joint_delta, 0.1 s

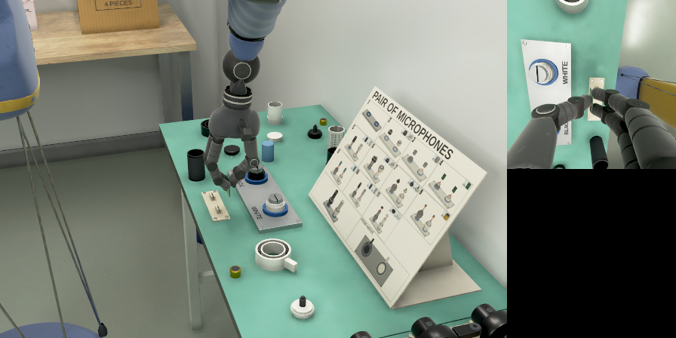R joints 99 50 -124 126 -66 -4 -12, 529 -275 891, -12 2 -99, -99 10 12, 0, tips 0 -10 176, 15 9 177, -15 8 178. Torso joints 795. Base. Camera 137 -1417 1576, 32 82 -48, 93 -37 0

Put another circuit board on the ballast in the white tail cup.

R521504503451489542453501t500530481i500478488m500473485 T502 B500500500
